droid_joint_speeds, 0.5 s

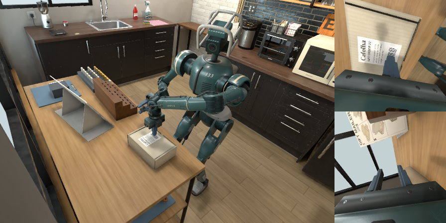R joints 0 41 -36 137 -31 -56 152, 446 -171 132, 98 9 -18, -18 -1 -98, 40. L joints 104 13 -115 86 106 -70 -18, 474 33 99, -1 1 -100, -100 -9 1, 0. Torso joints 367. Base. Camera 968 698 875, -53 -61 -60, -79 61 7

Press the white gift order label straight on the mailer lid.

[0.00, 0.00, 0.00, 0.00, 0.00, -0.01, 0.00, 0.64, 0.00, -0.01, -0.05, 0.00, 0.00, 0.05, 0.00, 1.00, -0.001, 0.000, 0.000, 0.000]
